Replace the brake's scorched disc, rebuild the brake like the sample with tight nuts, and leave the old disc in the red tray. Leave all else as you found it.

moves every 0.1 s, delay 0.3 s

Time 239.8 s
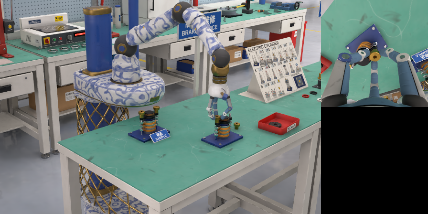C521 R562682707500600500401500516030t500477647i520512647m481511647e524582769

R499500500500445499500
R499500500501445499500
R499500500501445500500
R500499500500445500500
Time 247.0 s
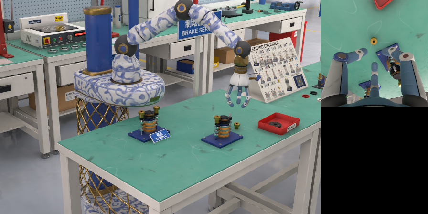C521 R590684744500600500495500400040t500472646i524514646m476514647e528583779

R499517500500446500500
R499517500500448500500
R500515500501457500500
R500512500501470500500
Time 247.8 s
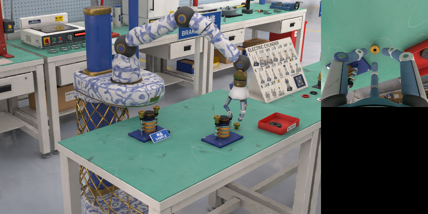C521 R590698745499600500598501479040t500472646i524514646m476514647e528589768

hold
R499503502
R499507503
R500512501
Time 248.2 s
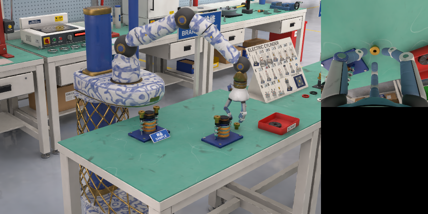C521 R590699744499600500599501484040t500472646i524514646m476514647e528589768

R500515500t500502500i498499500m502498500
R500512500t500504500i496498500m504497500
R500508500t500504500m504497500
Rt500504500i496498500m505497500
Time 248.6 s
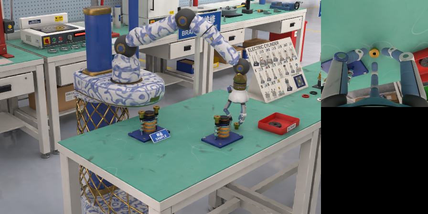C521 R590703745499600500599501483040t500472646i524514646m476514647e529592768

Rt500504500i496498500m505497500
Rt500504500i496498500m505497500
Rt500504500i496498500m505497499
Rt500499500i496498500m501500499
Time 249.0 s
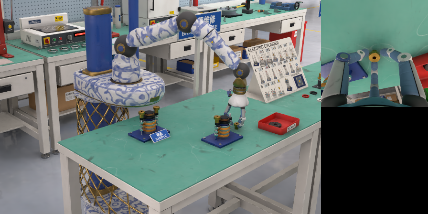C521 R590706745499600500599501483029t500477646i520512646m481511647e530593767

R499500500t500504498i495497497m507496496
Rt500509496i489493494m513493493
R500499500t500510496
R500493500
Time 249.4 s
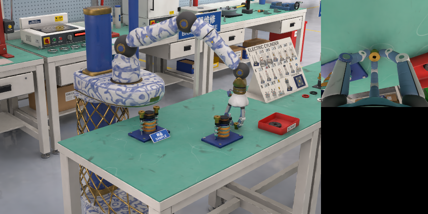C521 R590706745499600500599501483025t500479647i517510647m483510647e530593767

R500486500500498499500
R500480500500489500500m511493495
R500476500500477500500i489494494m512493494
R500474500500463500500t500510495i487493493m514492493
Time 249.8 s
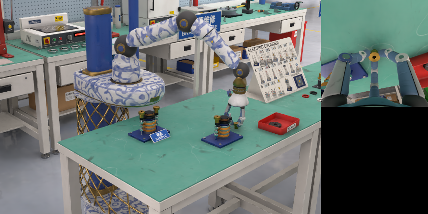C521 R590704745500600500599500484022t500480646i517509646m484509646e529591768

R499474501500452500500t500512495i486492493m515491492
R500474500501447501500t500512494i486492492m516491491
R500473499501446501500
R499470497500445500500
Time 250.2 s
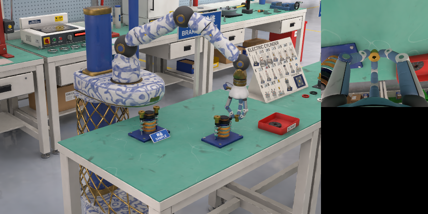C521 R590694745500600500596500527022t500480646i516510646m484509646e524585765

R496467494500444500500
R491469486501445501500
R488472477501445501500
R484483470501445500500
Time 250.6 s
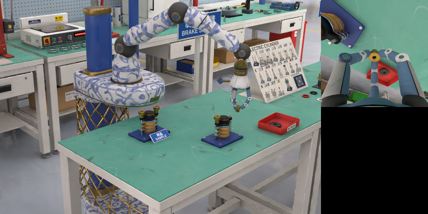C521 R589681744500600500544500590022t500481646i516510646m484509646e517580760

R481494466500445500500
R481502467500446500500
R484507471501449500500
R490510482501463500500
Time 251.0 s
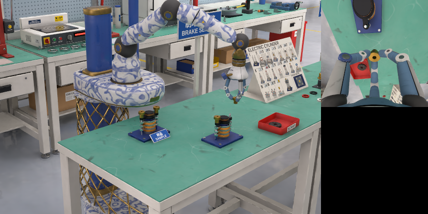C521 R583671733500600500463500593022t500481646i516510646m484509646e509579750

R496511492500477500500
R499508498499488500500
R500504500499495500500
R500501500500498500500
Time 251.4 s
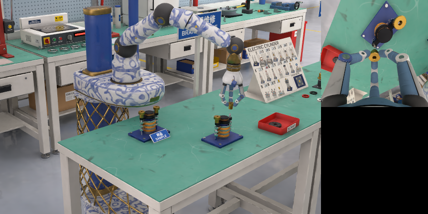C521 R578674723500600501414500551022t500481646i516510646m484509646e504582743

hold
hold
hold
R499503500
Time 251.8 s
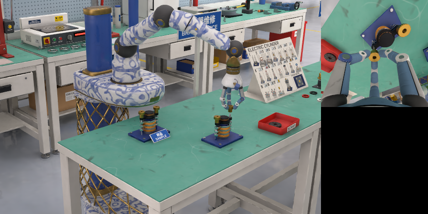C521 R578676723500600500410500543022t500481646i516510646m484509646e504583742

R499506500
R499509500
R500510500
R500509500
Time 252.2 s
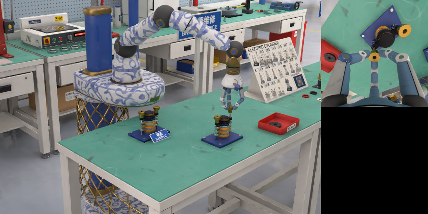C521 R577678723500600500410500544022t500481646i516510646m484509646e505583742

R500506500
R500503500
hold
hold
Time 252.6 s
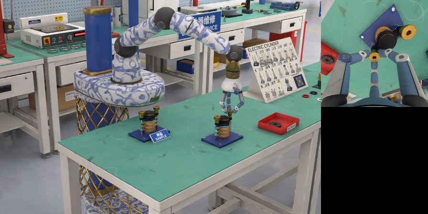C521 R578682723500600500410500544022t500481646i516510646m484509646e505585741

R499501500500524500500t500513494i484490491m518489490
R499501500500549500500t500514494
R500500500500557500500
R500500500500558500500
R499501500499557500500
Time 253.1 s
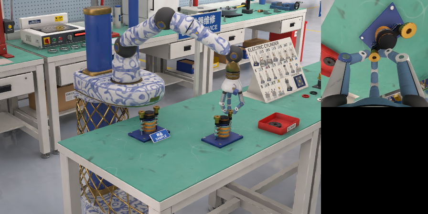C521 R578682723500600500424500565022t500481646i516509645m484509646e507584743

R499500500499557500500
R499500500500557500500
R500501500500557500500
R500500501500557500500
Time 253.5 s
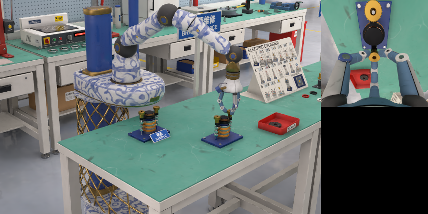C521 R578682723500600499501501600022t500481646i516509645m484509646e510581749

R499500501500557500500
R499501501500557500500
R500500501500557500500
R500500501500558500500
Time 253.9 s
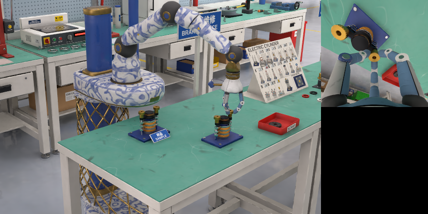C521 R578682723500600499578500563022t500481646i516509645m484509646e513580754

R500500501500557500500
R500500501500557500500
R500500501500557500500
R500500500500557500500
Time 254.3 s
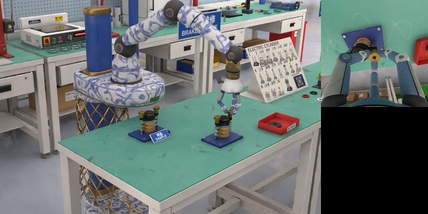C521 R578682722500600499598500481021t500481646i516510645m484509646e517579760

R500500500500557500500e510503515
R500500501500557500500
R500500501500557500500
R500500500499556500500
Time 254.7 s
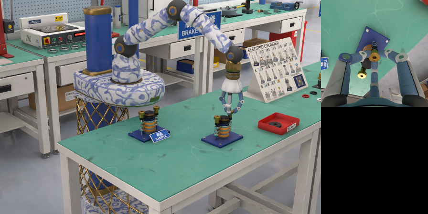C521 R578682722500600500548500412021t500481646i516509645m484509646e521580766

R500500500499557500500
R500500500499557500500
R500500500500557500500
R500500500500557500500
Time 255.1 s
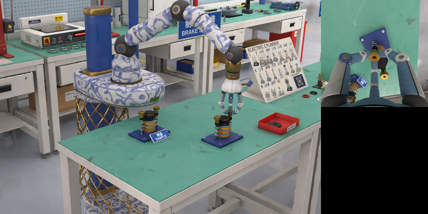C521 R578682722500600500464500407021t500481646i516509646m484509646e524582771

R500500500499558500500
R500500500499557500500
R500500500500556501500t500511495i487492493m514491492
R499500500500556501500t500504499i495497498m505497498
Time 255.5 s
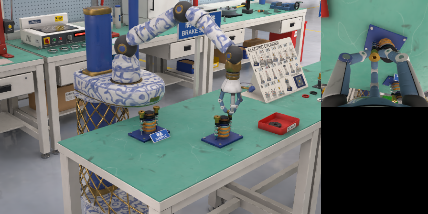C521 R578682722500600500405500469021t500481646i516509646m484509646e527584776

R499500500499548500500t500499500i500501500m499500500
R500500500500508500500t500499500i501501500m499501500
R500500500500466500500t500499500i501501500m498501500
R500500500500447500500t500498500i502501500m498501500
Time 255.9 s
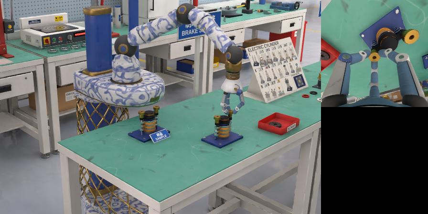C521 R578682722500600500414500551023t500480646i517510646m484509647e530587781

R500499501500442500500t500496500i503501500m497502500
R500499500500442500500t500497499
R500499500500442500500m497502500e494495491
R500499501501443500500t500499500i501501500
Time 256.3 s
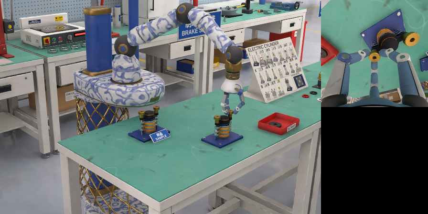C521 R578682723500600500400500505028t500478646i519511646m481510647e528584777

R500499501501442500500i501501501
R499500500501443500500t500499501
R499500500501443500500
R500500500501444499500i501500500
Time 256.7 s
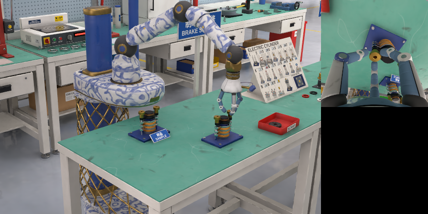C521 R578682723500600500433500426034t500475646i521512646m478512647e525582772

R500500499500443499500
R500500499500442500500
R499499500500443500500
R500499500501443500500
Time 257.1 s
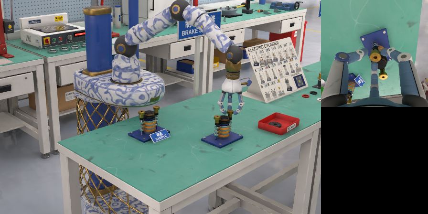C521 R578682723500600500514500401035t500474647i522513647m478513647e521580767

R500500500501443500500
R500500500500443500500
R500499499500443500500
R500500499500443500500
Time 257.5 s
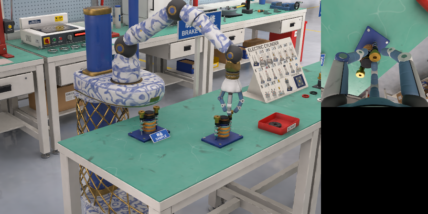C521 R578682723500600500585500448036t500474647i523513647m478513647e517579761

R500501500501444500500
R500500500501443500500
R500499500500442500500
R500500500500443500500
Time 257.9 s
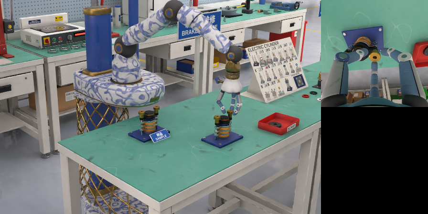C521 R578682722500600500595500532036t500474647i523513647m478513647e514580755

R500500501500443500500
R501500500500443500500
R500500500500443500500t500503500i497499500m503498500
R500500500500443500500t500505500i495497500m505497500
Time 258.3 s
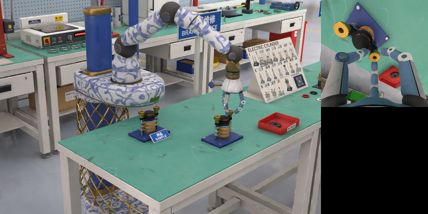C521 R578682722500600500536500593036t500474647i523513647m478513647e510581749

R500500501501443500500t500505500
R500499501501443500500t500505500i495497500m505497500
R500500500500448500500t500505500i497499500m505497500
R500500500500468500500t500501499i498499499m502499499
